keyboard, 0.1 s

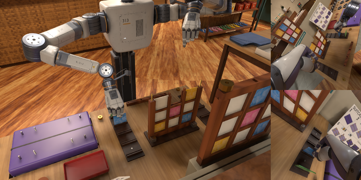R -94 644 656, 0 100 0, 38 0 -92, 0, tips 15 41 124, 17 53 125, 7 44 67, -10 40 60, -21 40 54. L 229 371 858, 0 100 0, 30 0 95, 3, tips 15 -34 124, 16 -60 125, 7 -44 74, -10 -40 66, -21 -39 59. Base. Camera 719, -2 60 80, 100 3 0

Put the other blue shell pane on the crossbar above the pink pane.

R> d13 r17 s1 middle 0 0 -2 ring 0 1 -1 little -1 0 -2
